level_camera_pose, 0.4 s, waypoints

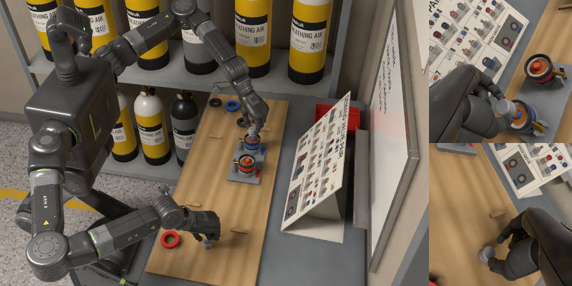R -82 1160 775, 0 100 0, 92 0 39, 14, tips 15 26 125, 15 67 126, 6 43 74, -10 40 66, -22 39 59. L 78 1095 1164, 0 100 -1, -64 1 77, 13, tips 15 -26 124, 16 -64 125, 7 -44 69, -10 -41 61, -22 -40 55. Base. Camera 2049, -4 70 71, 100 5 0
R479790444500600500592500539014t500500500i500500500m500500500r500500500l500500500 L520774541500600499436501577013t500500500i500500500m500500500r500500500l500500500 B500500500

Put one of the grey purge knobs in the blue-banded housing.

Rt499500500l500500499 L519775543500600500434500576000t500497499i500504499l501500500
